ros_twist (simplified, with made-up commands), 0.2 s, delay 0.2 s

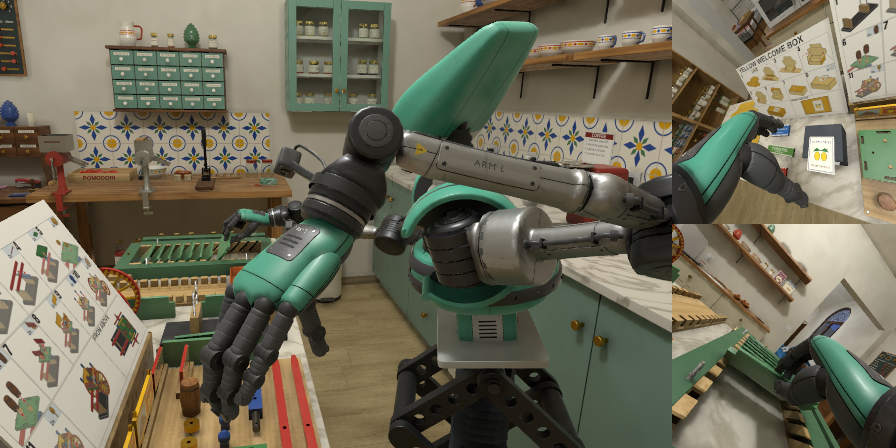R 707 -403 938, 66 21 -72, 64 35 68, 2, tips 15 38 124, 23 55 125, 5 55 125, -10 43 56, -22 42 51. L 235 568 1130, 1 0 -100, -57 -82 -1, 96, tips 15 12 123, 21 -106 124, 4 -106 125, -13 -107 122, -28 -104 102. Base. Camera 105 936 1366, 19 -95 -25, -98 -20 2

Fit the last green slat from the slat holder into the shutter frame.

right_twist: {linear: {x: 0.004, y: -0.006, z: -0.012}, angular: {x: 0.12, y: 0.07, z: 0.02}}
right_gripper: {position: 0.000}
right_thumb: {thumb_x: 0.000, thumb_y: 0.000, thumb_z: 0.000}
right_index: {index_x: 0.000, index_y: 0.000, index_z: 0.000}
right_middle: {middle_x: 0.000, middle_y: 0.000, middle_z: 0.000}
right_ring: {ring_x: 0.000, ring_y: 0.000, ring_z: 0.000}
right_little: {little_x: 0.000, little_y: 0.000, little_z: 0.000}
left_twist: {linear: {x: 0.000, y: 0.000, z: 0.000}, angular: {x: 0.00, y: 0.00, z: 0.00}}
left_gripper: {position: 0.096}
left_thumb: {thumb_x: 0.000, thumb_y: 0.000, thumb_z: 0.000}
left_index: {index_x: 0.000, index_y: 0.000, index_z: 0.000}
left_middle: {middle_x: 0.000, middle_y: 0.000, middle_z: 0.000}
left_ring: {ring_x: 0.000, ring_y: 0.000, ring_z: 0.000}
left_little: {little_x: 0.000, little_y: 0.000, little_z: 0.000}
cmd_vel: {linear: {x: 0.000, y: 0.000}, angular: {z: 0.00}}
